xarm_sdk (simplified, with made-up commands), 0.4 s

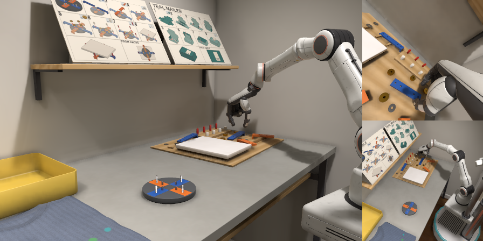R 784 -179 80, 3 -14 -99, 97 26 -1, 28, tips 21 32 177, 22 101 178, 9 62 106, -14 57 94, -31 56 85. Base. Camera -263 913 358, 81 -56 -18, -57 -82 0
arm.set_servo_cartesian([783.9, -179.4, 79.5, -179.5, 8.5, 104.9])
arm.set_gripper_position(173)
arm.move_thumb(21.4, 32.3, 176.6)
arm.move_index(21.7, 101.1, 178.2)
arm.move_middle(9.0, 61.7, 105.8)
arm.move_ring(-13.9, 57.3, 93.8)
arm.move_little(-30.6, 55.7, 84.7)
base.move(0.0, 0.0, 0.0)

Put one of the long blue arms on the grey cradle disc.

arm.set_servo_cartesian([779.4, -164.5, 38.7, -179.5, 8.5, 105.8])
arm.set_gripper_position(176)
arm.move_thumb(21.4, 32.1, 176.6)
arm.move_index(21.4, 101.4, 178.2)
arm.move_middle(8.4, 61.7, 105.7)
arm.move_ring(-13.9, 57.3, 94.2)
arm.move_little(-29.9, 55.7, 84.6)
base.move(0.0, 0.1, 0.0)
